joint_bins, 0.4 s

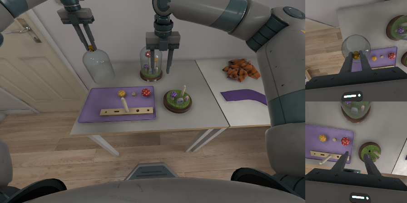R joints 101 23 -83 100 101 -99 78, 574 -63 209, 0 0 -100, 0 -100 0, 62. L joints 108 32 -97 59 -78 100 -152, 747 310 247, -1 0 -100, 1 -100 0, 27. Torso joints 578. Base. Head -3 52. Camera 132 -3 536, 61 -3 -79, -5 -100 0

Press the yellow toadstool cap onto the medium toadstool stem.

123 86 121 94 120 137 134 123 128 128 128 128 128 128 128 0 127 128 128 128 128 128
